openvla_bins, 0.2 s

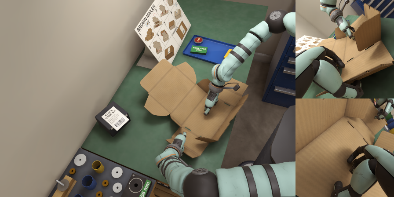R 305 52 1147, 21 50 84, -65 71 -26, 29, tips 13 11 90, 14 69 89, 6 37 62. L 148 196 1018, 23 34 91, -28 92 -27, 25, tips 22 -10 96, 14 -59 91, 5 -37 63. Base. Camera 996, -13 -58 -81

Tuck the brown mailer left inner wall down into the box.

128 128 128 128 128 128 123 128 128 128 128 127 128 128 128 128 128 128 128 128 128 128 77 125 127 127 128 128 128 128 128 128 128 128 128
